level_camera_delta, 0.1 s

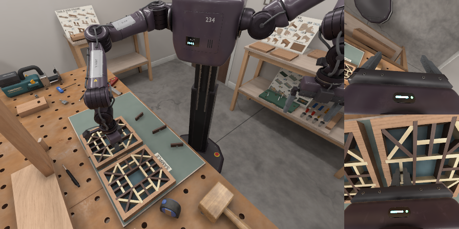R -272 665 500, -1 100 0, -62 0 79, 7. L 443 411 442, 0 100 0, 92 0 -38, 110. Base. Camera 702, -1 68 73, 100 2 0

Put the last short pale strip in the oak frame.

R500502500500500500515 L500500500500500500500 B500500500
